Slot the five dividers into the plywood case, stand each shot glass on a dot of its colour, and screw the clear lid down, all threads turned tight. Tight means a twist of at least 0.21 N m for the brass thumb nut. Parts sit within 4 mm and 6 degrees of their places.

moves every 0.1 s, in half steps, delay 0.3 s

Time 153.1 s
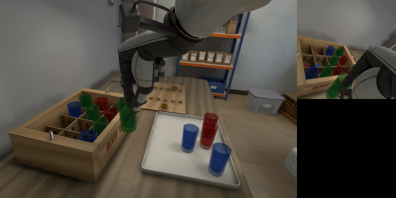C525 R496549342491599514447483583000t521557676i524575678m509563589r486560580l469560572e617451321

R393498517503472507500
R392498515503472507500
R392498515503472507500
R406504513503476507500
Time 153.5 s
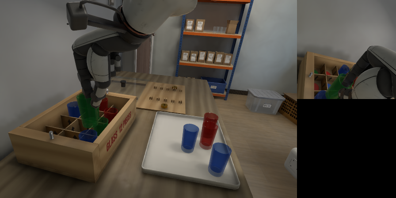C525 R469549346487598513428482567000t521557676i524575678m509563589r486560580l469560572e603456323

R431516510501482508500
R457516506500488506500
R484508502
hold
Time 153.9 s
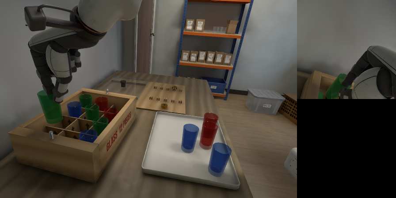C525 R446549349483598512417479551000t521557676i524575678m509563589r486560580l469560572e588466326

Rt503514495m500501500r499501499
hold
hold
R502520506498500505500
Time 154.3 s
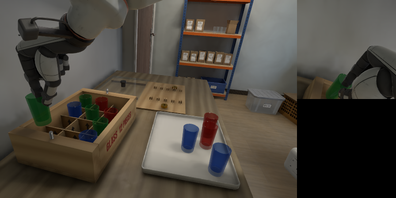C525 R440552350480597511415477547000t521557676i524575678m509563589r486560580l469560572e584469327

R503544512497500508500
R504564509496500506500
R501570504
R503568501
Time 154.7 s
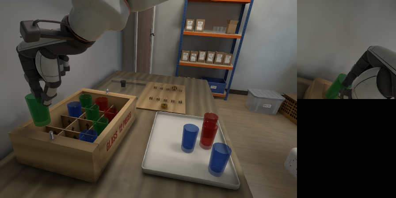C525 R440553350478597511415476547000t521557676i524575678m509564589r485561579l469560572e584469327

R503556501
R503538501
R500524500
R502512499
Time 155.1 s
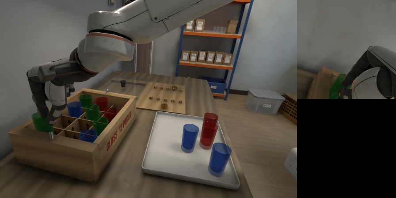C525 R440568351476597509415475547000t521557676i524575678m509564589r485561579l469560572e580472328

hold
R503498501
hold
Rt503510497i501490496
